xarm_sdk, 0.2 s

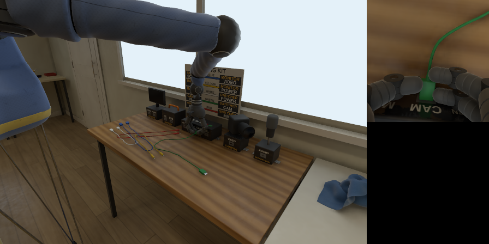R 758 -461 34, -3 -1 -100, 29 96 -2, 10, tips 0 -18 159, 15 10 161, -15 18 160. Base. Camera -228 -840 540, 84 39 -38, 42 -91 -1
arm.set_servo_cartesian([758.3, -460.8, 33.7, -178.9, -1.7, 163.4])
arm.set_gripper_position(55)
arm.move_thumb(0.0, -18.4, 158.7)
arm.move_index(15.2, 10.1, 160.9)
arm.move_middle(-15.2, 17.8, 160.3)
base.move(0.0, 0.0, 0.0)

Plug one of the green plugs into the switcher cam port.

arm.set_servo_cartesian([768.1, -464.9, 33.8, -178.9, -1.4, 163.3])
arm.set_gripper_position(0)
arm.move_thumb(0.0, -2.5, 149.6)
arm.move_index(15.2, -4.7, 152.4)
arm.move_middle(-15.2, 4.8, 153.5)
base.move(0.3, -0.1, 0.0)
